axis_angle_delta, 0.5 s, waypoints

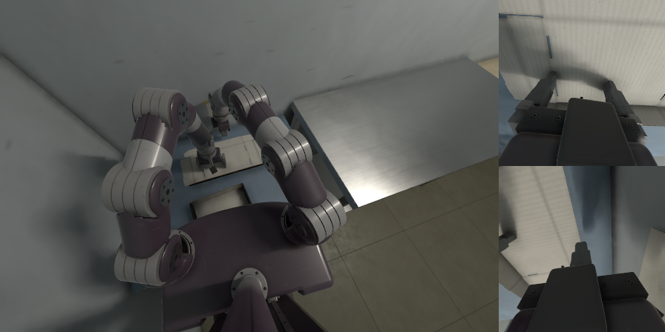R 569 -21 51, 3 2 -100, 100 7 3, 0. L 421 60 14, 1 0 -100, -6 -100 0, 94. Base. Camera 5 -14 769, 45 -11 -89, -23 -97 0

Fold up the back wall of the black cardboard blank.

right position: 0.0 0.0 -2.9; rotation: -0.34 -0.03 0.94 0.6; gripper: 0.0
left position: -2.0 0.1 -0.6; rotation: 0.81 0.47 -0.34 1.3; gripper: 9.4
base: 0.0 0.0 0.0
